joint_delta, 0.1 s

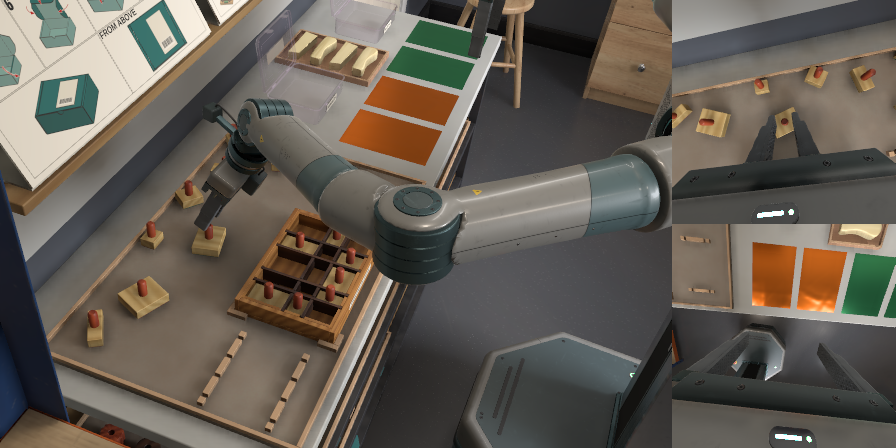R joints 106 45 -85 122 -72 98 -101, 482 -202 261, 0 0 -100, 0 -100 0, 128. L joints 86 47 -93 82 72 -64 40, 790 365 80, 42 0 -91, 0 -100 0, 30. Torso joints 640. Base. Camera 251 1202 953, 25 -70 -66, -91 -40 8

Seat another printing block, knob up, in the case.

L490498499497494509502500 B500500500
